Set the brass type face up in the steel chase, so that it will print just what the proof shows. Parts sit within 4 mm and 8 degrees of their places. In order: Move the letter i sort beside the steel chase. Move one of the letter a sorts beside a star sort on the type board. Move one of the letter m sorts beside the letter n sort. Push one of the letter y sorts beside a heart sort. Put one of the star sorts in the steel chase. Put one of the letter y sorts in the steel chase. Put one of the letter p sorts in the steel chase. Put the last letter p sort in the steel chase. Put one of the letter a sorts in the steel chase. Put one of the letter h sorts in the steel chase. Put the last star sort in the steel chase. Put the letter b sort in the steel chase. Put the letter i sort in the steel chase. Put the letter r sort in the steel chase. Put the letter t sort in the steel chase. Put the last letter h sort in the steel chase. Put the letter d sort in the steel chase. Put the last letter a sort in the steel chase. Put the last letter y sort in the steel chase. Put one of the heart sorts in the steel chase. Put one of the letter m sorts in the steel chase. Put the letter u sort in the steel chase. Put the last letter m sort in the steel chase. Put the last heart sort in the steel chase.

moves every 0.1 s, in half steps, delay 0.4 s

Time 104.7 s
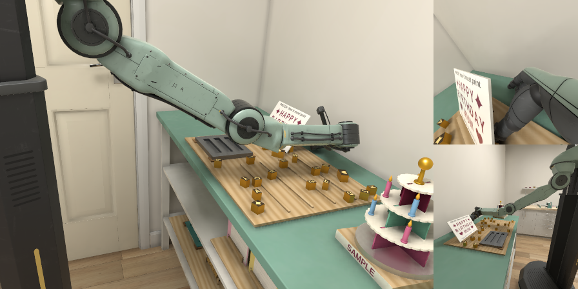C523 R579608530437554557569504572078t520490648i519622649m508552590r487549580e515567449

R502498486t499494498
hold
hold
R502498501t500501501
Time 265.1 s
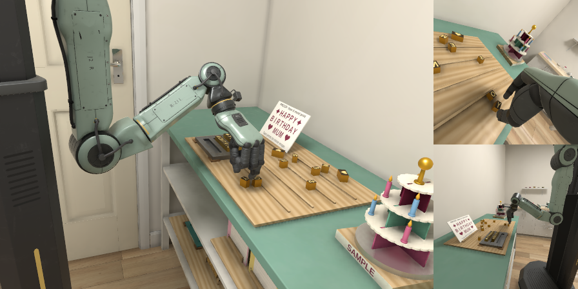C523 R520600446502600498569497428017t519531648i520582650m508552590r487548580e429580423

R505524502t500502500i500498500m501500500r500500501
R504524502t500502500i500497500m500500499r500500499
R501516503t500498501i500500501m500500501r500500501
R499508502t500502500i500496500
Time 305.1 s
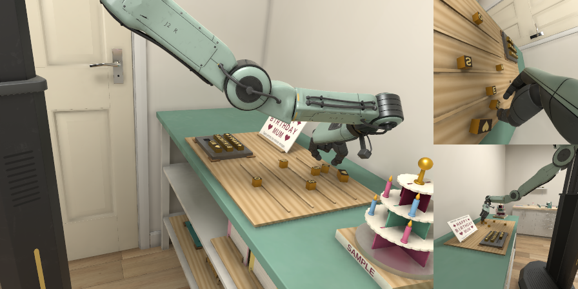C523 R585601476526585546416496554015t520532648i521581650m508552589r487548580e513538430

R498510499t500503501i501497501
Ri500498501r500500501
Rt500503500i500496500
R500500500t499505500i500494500
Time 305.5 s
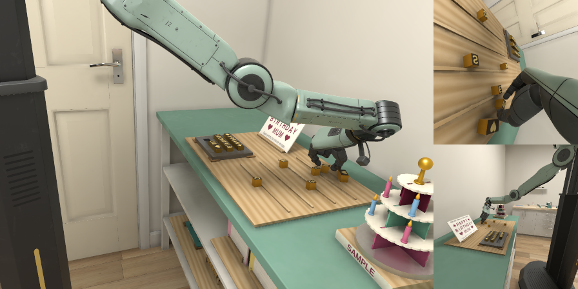C523 R585606475526585546417496555013t520534648i520579649m508552589r487549579e514537430

Rt500505500i501494500
Rt500499500i500499500
Rt501503498i501496498m500500499r500500499
Rt501507497i501492497m500500496r500500496
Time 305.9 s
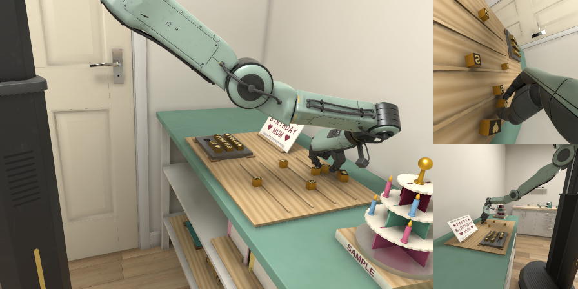C523 R585606475527585546417496555010t520536649i521577650m508552590r487549580e514538430

R500492500t501511497i501490497
R500480500m500500496r500500496
R494468504500504500500i501492498m500500496r500500497
R486460507500510500500t500509498m500500496r500500497
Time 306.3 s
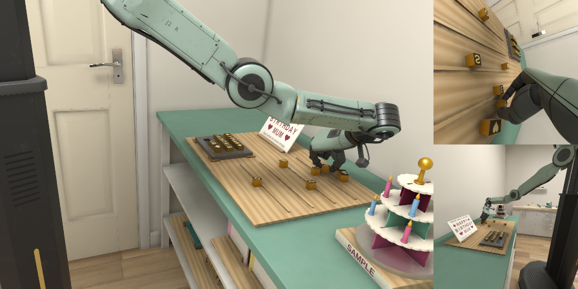C523 R585606475526585546417496555007t520537648i521574650m508552589r487549579e514537430

R478464510500516500500i501491497m500500496r500500497
R470474513500520500500m500500496r500501497
R467480516502520501500
R464484517502524501500m500500496r500501497
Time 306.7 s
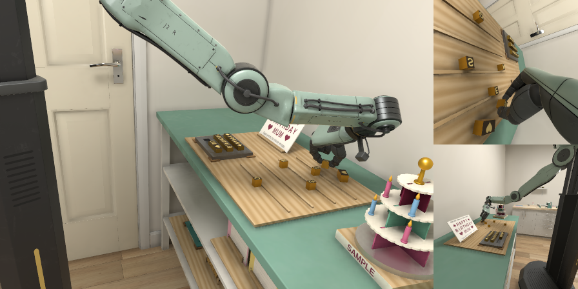C523 R584601475528585545418496557006t520538648i521574650m508553584r487549574e512540430

R459488519502528501500
R453492523502532501500m500501497r500501497
R450494524502534501500
R445496526502538501500
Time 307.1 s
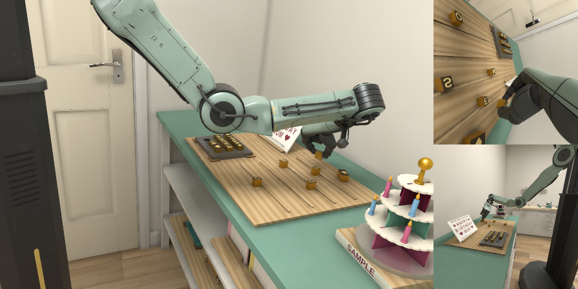C523 R577595478535585539430496571007t520538648i521574650m509553579r487550571e497556430

R441498528504542502500
R436498530504544500500
R430498534503548499500
R424498538502554501500
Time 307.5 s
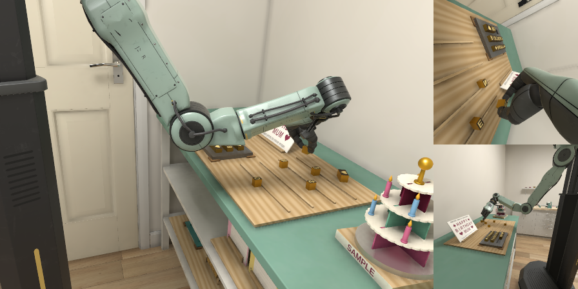C523 R566593483544585529451496587007t520538648i521574650m509554576r487551568e478568431

R425498536504554502500
R430498534504550500500
R435498532503548499500
R439500529503544499500
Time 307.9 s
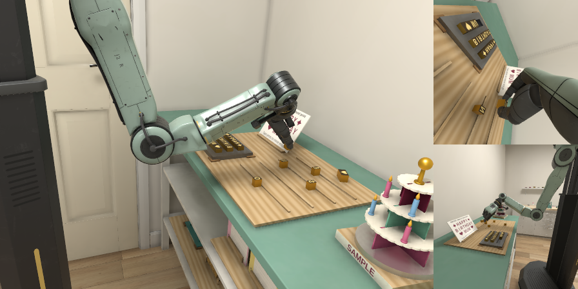C523 R551593489551585512488494599007t520538648i521574650m509554576r487551568e454577431

R443500529503542499500
R446500528503540499500
R446500526503540499500
R448500527503540499500
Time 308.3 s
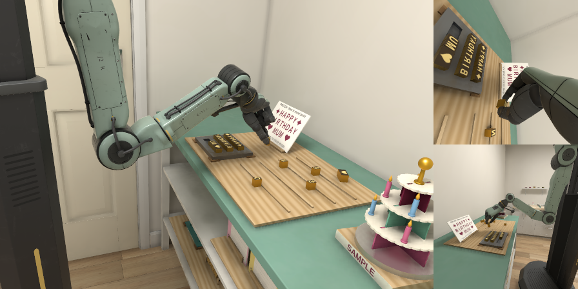C523 R536593496552585494525492597007t520538648i521574650m509554576r487551568e436579428

R448498527501540498500
R446500528500542500500
R443500529502544501500
R440500530503548499500
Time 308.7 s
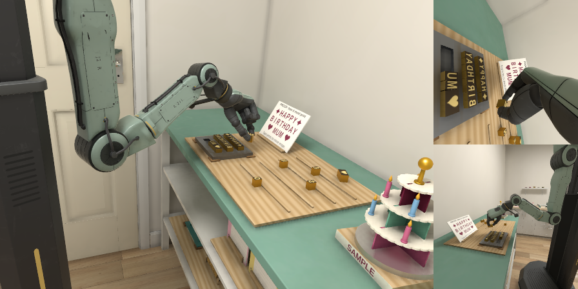C523 R524593501549585480553490584007t520538648i521574650m509554576r487551568e432580425

R434504534501554498500
R428508538500558500500
R434518534500552500500
R448530527500542500500
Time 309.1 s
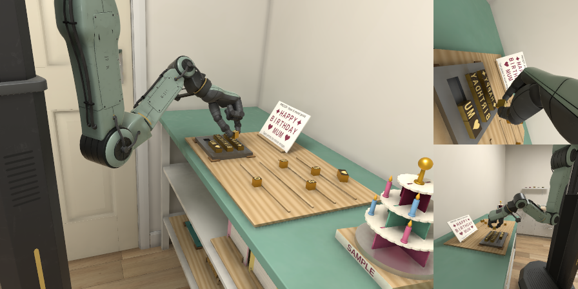C523 R511593507540585466578488562007t520538648i521574650m509554576r487551568e435579432

R470534513499526502500
R490530502
R500520500
hold
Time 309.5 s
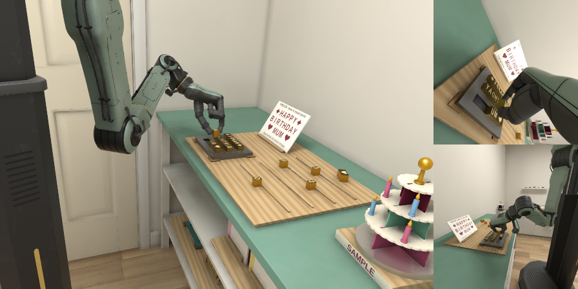C523 R496597513526585454595486528007t520538648i521574650m509554576r487551568e436577447

R502502501
hold
hold
hold
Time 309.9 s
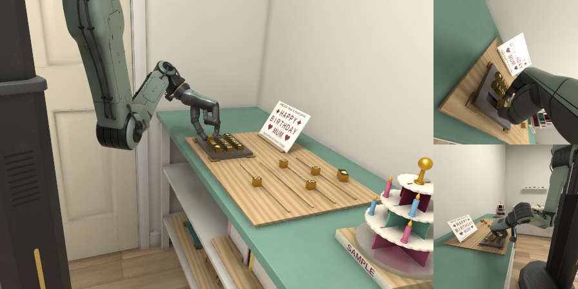C523 R494601514524585452596487524007t520538648i521574650m509554576r487551568e436577449

R501502498498498499500
R501506498496496498500t501509498r499501499
R500506500
R500504500501500498500
R498502499501500498500
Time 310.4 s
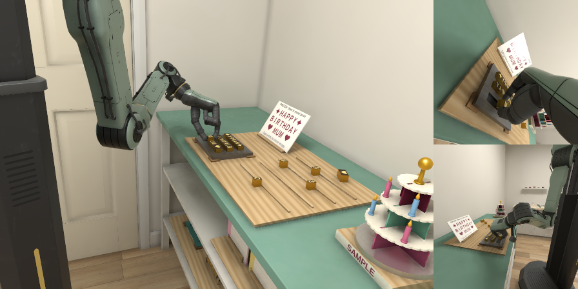C523 R495601514524584452596487525007t520538648i521574650m509554576r487551568e436577448

R496502498
R500504500498500505500
R504504502496500509500
R504502500496500509500
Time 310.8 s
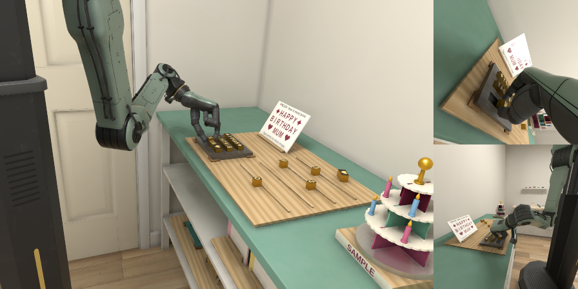C523 R494603514526584452596486526007t520537648i521574650m509554576r486552567e436577448

R503502497497500507500
hold
R501500498
hold
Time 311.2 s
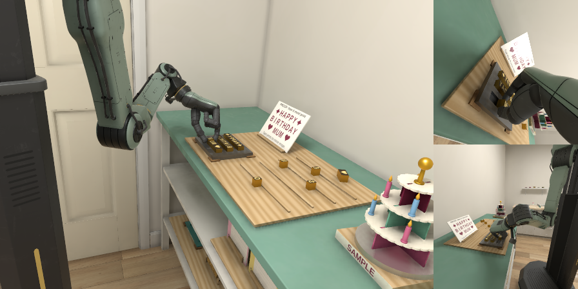C523 R495603514521584450596491526007t520537648i521574650m509554576r486552567e437577449

hold
Rt501505499i501496499
Rt501500500i500500501
R498500499t500499500i500501500
hold
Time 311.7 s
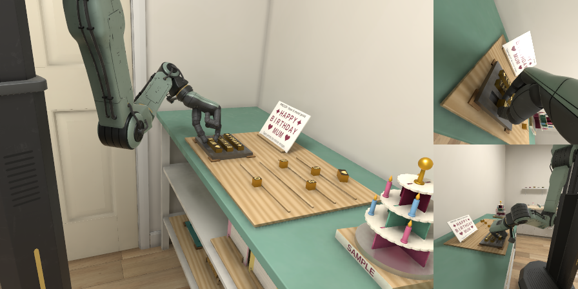C523 R495604513520584449596493526007t520537648i521574650m509554576r486552567e437577449

Rt500499500i500501499
hold
Rt500499500
hold
R500498500
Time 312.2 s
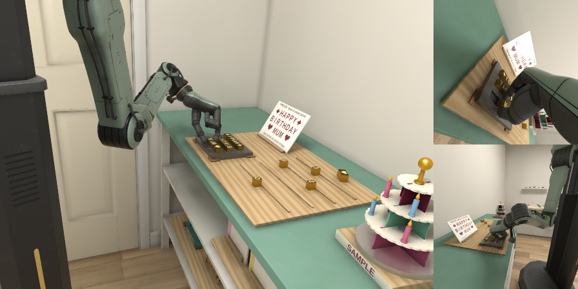C523 R495604513520584449596493526009t520536648i521576650m509554576r486552567e437577449

Rt500499500
Ri499500500
hold
hold
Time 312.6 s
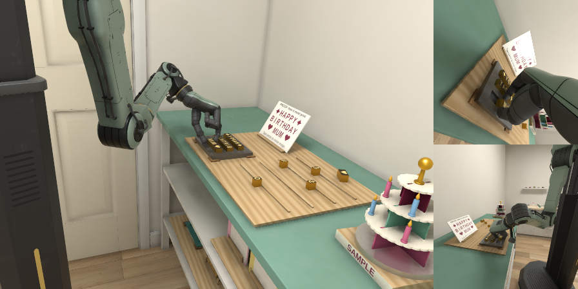C523 R495604513520584449596493526010t520535648i521576649m509554576r486552567e437577449

Rt500501500i500499500
hold
R500494500
R500482500
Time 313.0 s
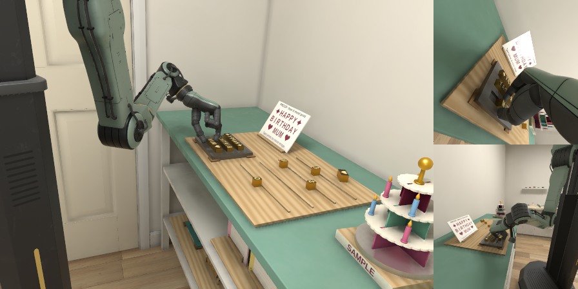C523 R495603513520584449596493526011t520535648i521577650m509554576r486552567e437577449

R510470493502500501500i500499500
R529462484504502502500t500499500i500501500m500501504r500498505
R554464472505506502500t500496500i500504500m500500505r501497507
R582476460509508504500t499495500i499505500m500497507r501498509
R596488451512508503500m499499507r500499507
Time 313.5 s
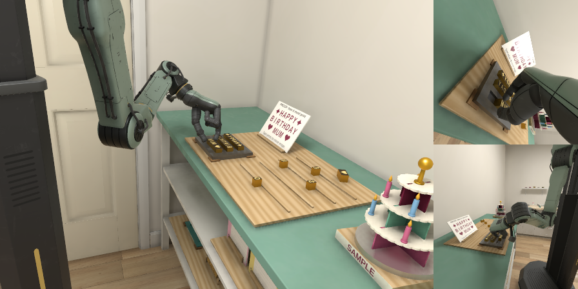C523 R495601513520584449596493526010t520536648i521576650m509554576r486552567e437576450

R600494448513510501500t500498500m499501505r500500505
R600498448511510500500i500501500m499501504r500500503
R601500451511508500500m500500503r500500502
R601500451513508501500m500500503
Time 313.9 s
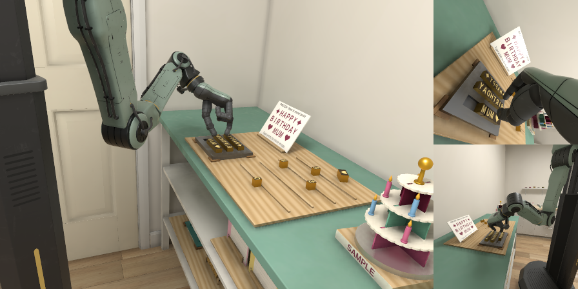C523 R509594506515587454598494521015t519532648i520580650m509552582r487549575e442576448

R602500449513510501500
R602500449513510501500m500500502
R602500449512508499500
R600500448512508499500
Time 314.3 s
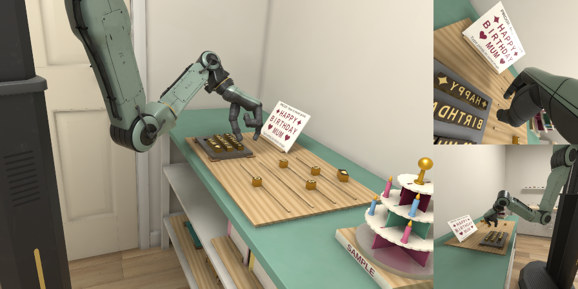C523 R531594496510591461599495514017t519531648i520582650m508552587r486549579e449576447

R599500450513510499500
R601500451513510499500
R601502451512510499500
R602504449512510499500
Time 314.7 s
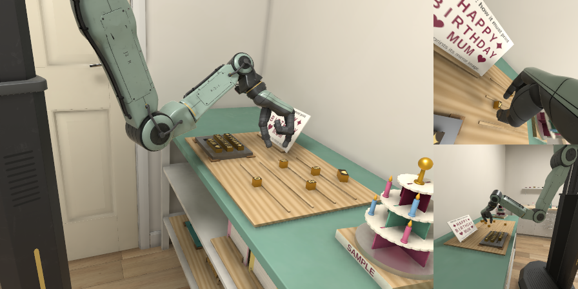C523 R553594485506595469600496506017t520531648i520582650m508552589r486549579e460573447

R599506450514508498500
R588510456512508497500
R569518468510506498500
R548520482505504498500
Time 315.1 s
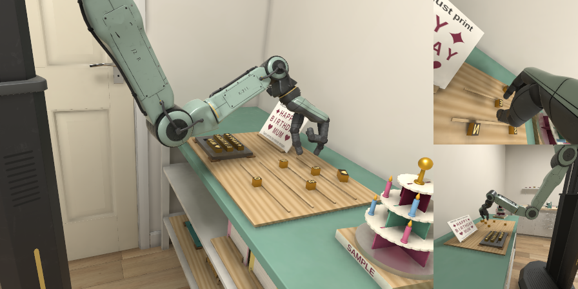C523 R576595474502597477600497498017t520531648i520582650m508552589r486549579e474568446

R523520493
R506516501
R501508503501500498500
hold
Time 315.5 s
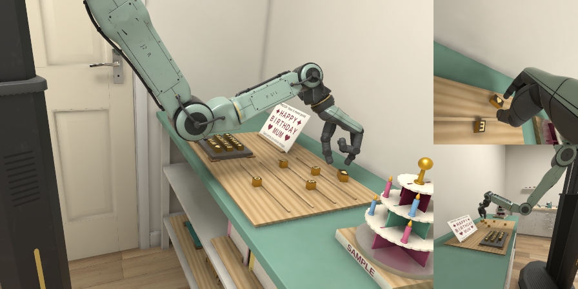C523 R593598465501599485600497492017t520531648i520582650m508552589r486549579e484563444

hold
R503508503t500501500i500499500
R504518506t500502500i500498500
R502524505t501507499i501494499m500500497r500500498
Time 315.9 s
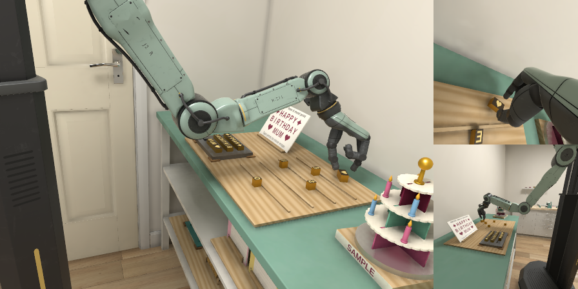C523 R595600465502599486600497492017t520531648i520582650m508552589r486549579e484563444

R500524504t500502500i500498500m500501500r500500501
R499516502t500503500i500496500m500500501r500500501
R499508502t499502501m500500502
Ri500496500
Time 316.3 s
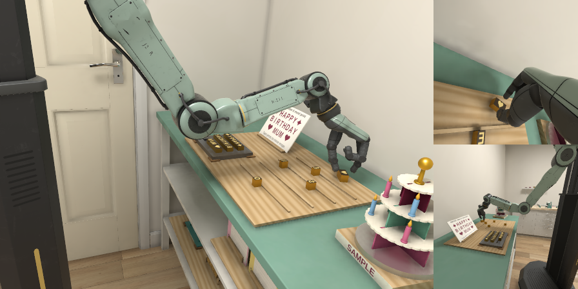C523 R596602466502599486600496492016t520531648i520582650m508552589r486549579e484563444

Rt499504500i500496500
R500500500t500502500
Ri500499500
Rt501506498i501496498m500500499r500500499
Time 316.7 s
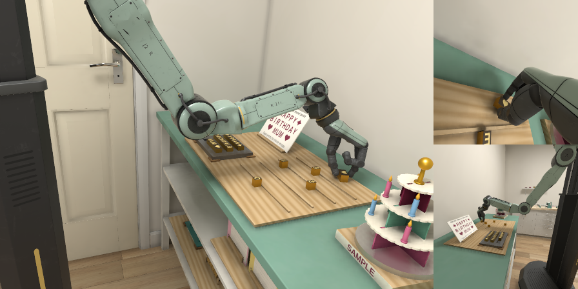C523 R596606467502599486600496492010t520535648i521577650m508552590r486549580e484563444

Rt501511497i501491497m500499496r500500496
R500498500t501514496i502488497
R500486500m500500496r500500496
R497472501i502489497m500500496r500500497
R483456508500498500500m500500496r500500497
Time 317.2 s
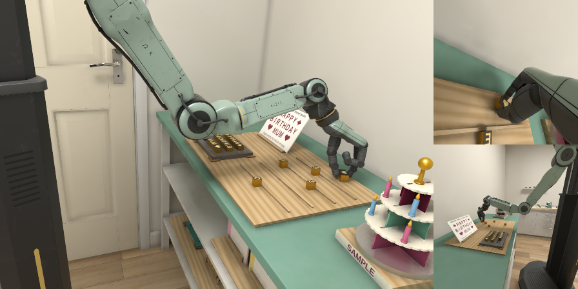C523 R596606467502599486600496492007t519537649i521575650m508552589r486549580e484563444

R466446518501494498500m500500496r500500497
R436454535501492498500m500500496r500501497
R409466547501488498500
R397480553499486497500t502512497m500500496r500501497
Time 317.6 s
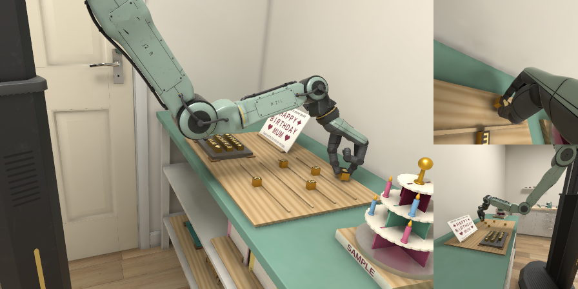C523 R595602467502599486600496492006t519538648i521574650m508552584r486549575e483563444

R395490554498488499500
R394496555500488500500m500501498r500501497
R394498555500486500500
R393498553500486500500m500502499r500501498
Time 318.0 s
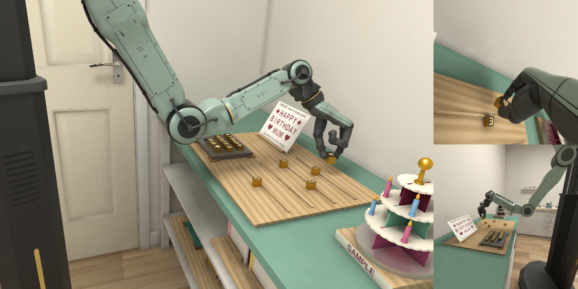C523 R580593475506599487600494499006t519538648i521574650m508552579r486550571e471570444

R393498553500486500500
R394500555500486500500
R394502555501486498500
R394502555501486498500
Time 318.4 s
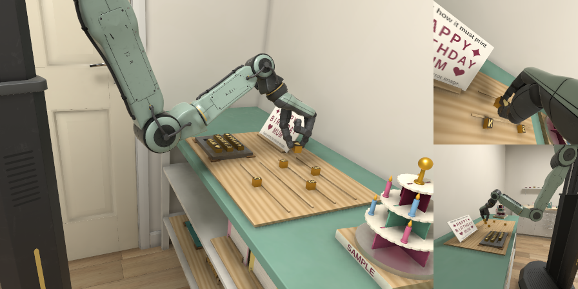C523 R556592487509599487599492509006t519538649i521574650m508553577r486551568e456575442

R395500554500486500500
R395500554500486500500
R392502555500486500500
R392506555503486499500
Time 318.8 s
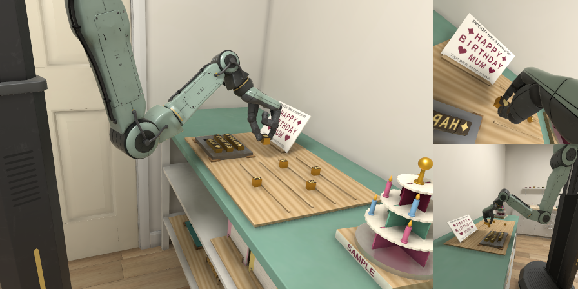C523 R533592498513598488597489520007t519538649i521574650m508554576r486551567e444578438

R397510553503486499500
R414522545500488500500
R434532534500492500500
R463536519
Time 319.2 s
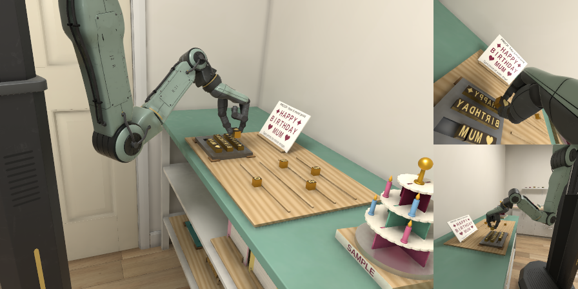C523 R510592510516598490595487530007t519538649i521574650m508554576r486551567e436579435

R488532508501498503500
R497520501
R500508500
hold
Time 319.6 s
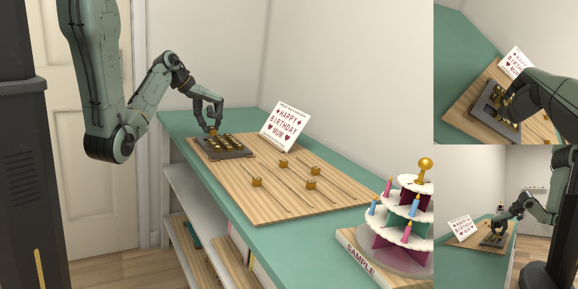C523 R493597519519598491592486536007t520538649i521574650m508554576r486551567e434579432

hold
hold
R501504498499502497500
R500506496500504496500
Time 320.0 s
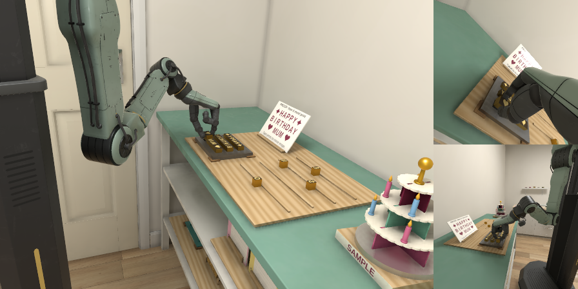C523 R492601519518598492592487537007t520538649i521574650m508554576r486551567e433579431

R499506497500504496500
R498506499
R498504499501500498500
R497502497500500500500
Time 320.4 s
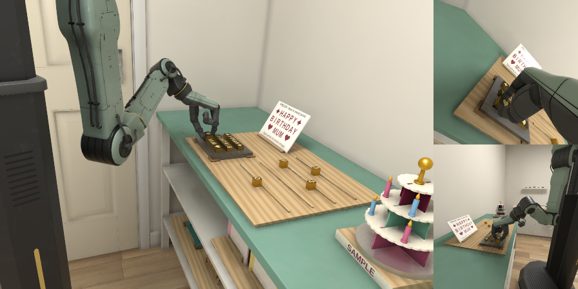C523 R492602519519598491592485535007t520538649i521574650m508554576r486551567e433579431

R501500498498500505500
R504502502496500509500
R504504502496500509500
R502504501497500507500
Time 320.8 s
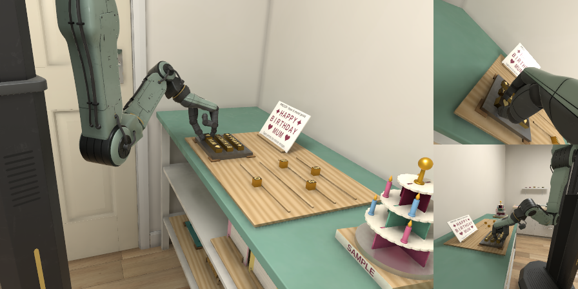C523 R492603518520598491592484535007t520538649i521574650m508554576r486551567e433579430

R502502501t503511497
hold
R500502500
hold
